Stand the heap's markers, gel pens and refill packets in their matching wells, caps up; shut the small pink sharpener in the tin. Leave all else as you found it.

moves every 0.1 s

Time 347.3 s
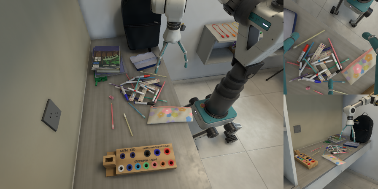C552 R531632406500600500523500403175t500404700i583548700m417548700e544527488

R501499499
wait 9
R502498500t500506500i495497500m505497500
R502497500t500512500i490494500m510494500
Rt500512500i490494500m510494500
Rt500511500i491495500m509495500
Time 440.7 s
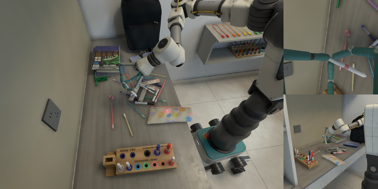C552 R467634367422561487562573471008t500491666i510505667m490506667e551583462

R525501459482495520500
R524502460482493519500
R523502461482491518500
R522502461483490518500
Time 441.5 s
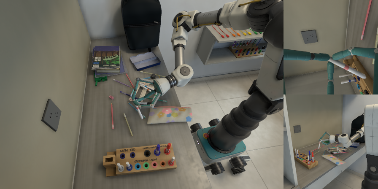C552 R480633340412513455537579452008t500491666i510506667m490506667e556602458

R518503467491481518500
R517503467493479518500
R516503468494478518500
R515502469496477519500e485496488
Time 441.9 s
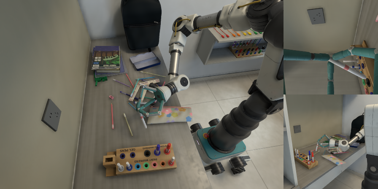C552 R486633328423491437531582452008t500491666i510506667m490506667e556606455

R514502470498476518500e479490485
R513501471500476518500i496499499
R513501471502475517500m504498498
R513500471503475516500
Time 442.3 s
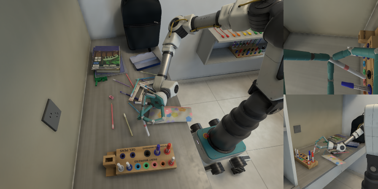C552 R491633317446476419525587458008t500491666i510506667m490506667e548604450

R512499471505474515500
R511499471506474515500
R511499471507475515500i496498498
R511499471509475514500
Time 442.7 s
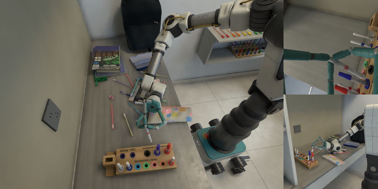C552 R496633308472474408521592468008t500491666i510506667m490506667e538597441

R511498470511475513500
R510496470514474512500
R511496467517473513500
R511497464518472513500
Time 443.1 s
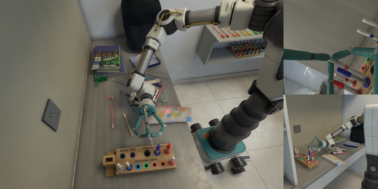C552 R502633297507486401513598487008t500491666i510505667m490506667e528584429

R512499462514477513500e474460443
R513501462508483511500e481475445
R514504465502491508500e489491456
R513504469
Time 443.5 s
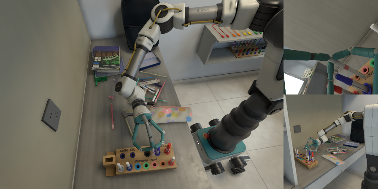C552 R506634286528500404502600500008t500491666i510505667m490506667e520574412

R510504476499499502500
R507502483
R504501490
hold
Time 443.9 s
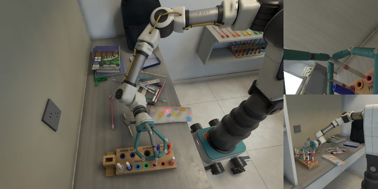C552 R509636278530500405499600500008t500491666i510505667m490506667e519575406

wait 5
R502499500
hold
hold
hold
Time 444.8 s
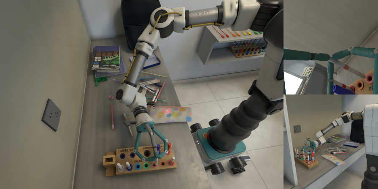C552 R509636278530500405500600499008t500491666i510505667m490506667e519576406

R501500499500500501500
R500501499501500501500
R500502499501500502500
R499502499502500502500t500501500i496499497
R500502499502500502500
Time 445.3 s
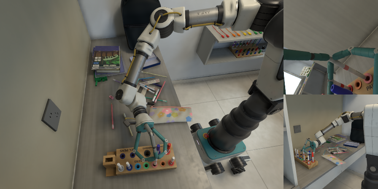C552 R509637278530501405498600501008t500491667i509505667m490505667e519575406

R500501499502500502500
R501501499i496499498m505499498
hold
hold
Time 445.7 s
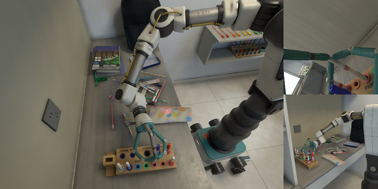C552 R508638278530503405496600502008t500491667i509505666m490506667e519575405

hold
Ri496499499
R501501499
R501503499
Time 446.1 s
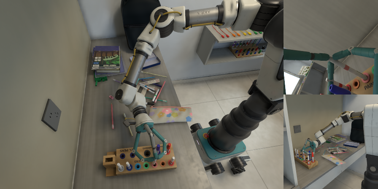C552 R508638278530503405496600502008t500491667i510506667m490506667e519575405

R501505499m504498498
R501506500
R501507500
R501499500
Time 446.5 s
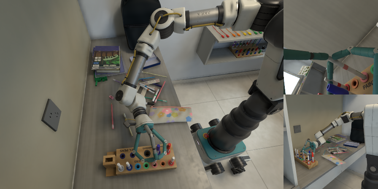C552 R509639277530503405496600502009t500488668i510504667m490504667e519576405

Rt500504498
hold
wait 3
R501498500499500500500
hold
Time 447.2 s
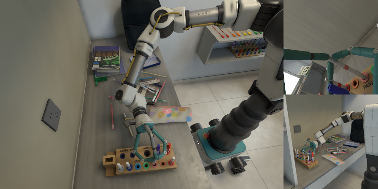C552 R508639278530503405496600502008t500490667i510505667m490505667e519575405

R501496500
R501495499
R501494499
hold
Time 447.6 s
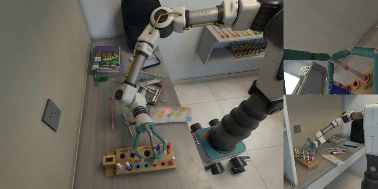C552 R508638278530502405496600501008t500491667i509505667m490505667e519575405

hold
Rm504499499
hold
hold
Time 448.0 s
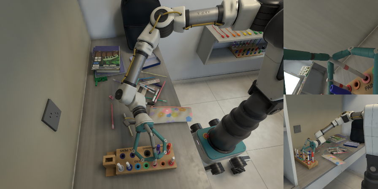C552 R508637278530502405496600501008t500491667i509505667m490505667e519575405

hold
R502499499
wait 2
R502500499
R502501499
R502503499
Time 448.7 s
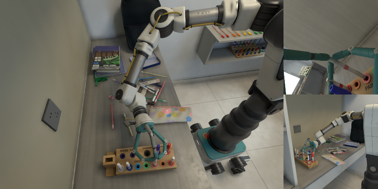C552 R509638278530502405496600501008t500491667i509505667m490506668e519575405

R501505499
R501506499
R501506499
R501506499
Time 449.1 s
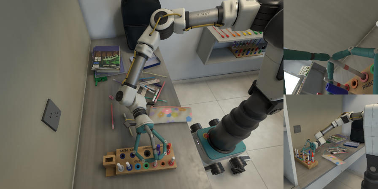C552 R509640277530502405496600501008t500491667i509505667m490506668e519576405

R501506500i497499499m505499497
R501506500
R501506500
R502506499
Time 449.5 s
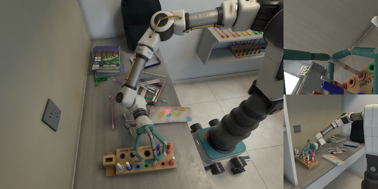C552 R509642278530502405496600501008t500491667i510506668m490506667e519578404

R501506499
R501506499
R501505499
R501506499
